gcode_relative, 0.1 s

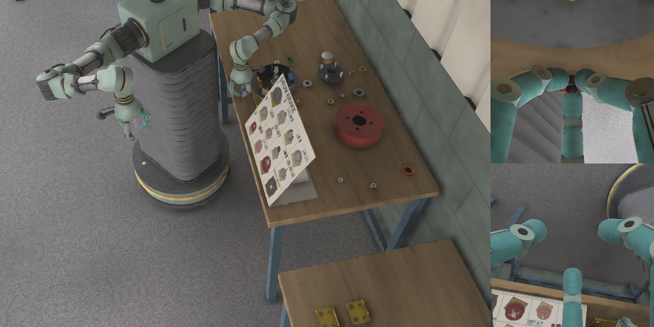R 379 -451 271, 0 0 -100, -64 77 0, 50, tips 0 -33 147, 29 16 147, -28 17 147. L 369 109 38, 0 0 -100, 100 -6 0, 9, tips 0 11 146, 11 -6 145, -12 -7 146. Base. Camera 1405 -999 1518, -41 45 -80, 74 67 0

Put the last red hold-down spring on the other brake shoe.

T1 G91 G1 X0.0 Y0.0 Z0.0 A0.0 B0.0 C0.0 S50.1
T2 G91 G1 X0.1 Y-0.1 Z2.5 A0.0 B0.0 C0.0 S0.0
